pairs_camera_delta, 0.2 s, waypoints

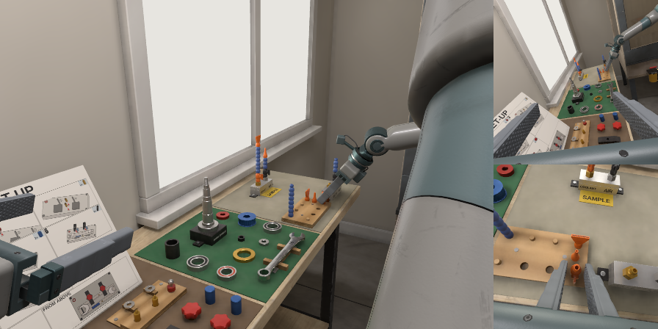R 255 109 1222, -50 69 53, 50 -27 82, 30. L -205 67 431, 25 -9 96, 94 26 -22, 128. Base. Camera 525, -1 -95 -31

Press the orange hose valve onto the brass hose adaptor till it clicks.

R: position x=-1 y=+3 z=+1 rotation rx=+0.1 ry=+0.1 rz=+0.0 | L: position x=+0 y=+0 z=+0 rotation rx=+0.1 ry=+0.0 rz=+0.1 | base forward=+0 left=+0 turn_left=+0.0
